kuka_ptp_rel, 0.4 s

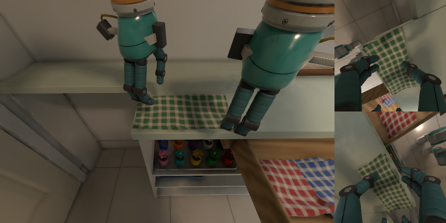R joints 75 52 -75 127 66 -90 -63, 364 -130 882, 19 -7 -98, -88 44 -20, 50, tips 0 -34 145, 12 33 147, -12 33 147. L joints 114 36 -117 104 -87 44 62, 439 33 882, 16 -8 -98, 89 -43 18, 50, tips 0 34 146, 12 -33 147, -12 -33 147. Torso joints 485. Base. Head 0 44. Camera 190 0 1045, 72 0 -69, 0 -100 0

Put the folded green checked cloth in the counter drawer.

R: PTP_REL {A1 -0.01, A2 -4.20, A3 2.28, A4 -3.61, A5 3.35, A6 -2.86, A7 12.92}
R: GRIP(56.6)
R: SET_thumb({thumb_x 0.0, thumb_y -3.6, thumb_z -0.1})
R: SET_index({index_x 0.0, index_y 2.7, index_z 0.0})
R: SET_middle({middle_x 0.0, middle_y 2.7, middle_z 0.0})
L: PTP_REL {A1 -4.29, A2 -1.54, A3 5.18, A4 -10.55, A5 9.58, A6 5.32, A7 -26.39}
L: GRIP(56.3)
L: SET_thumb({thumb_x 0.0, thumb_y 1.6, thumb_z 0.0})
L: SET_index({index_x 0.0, index_y -2.7, index_z 0.0})
L: SET_middle({middle_x 0.0, middle_y -2.6, middle_z 0.0})
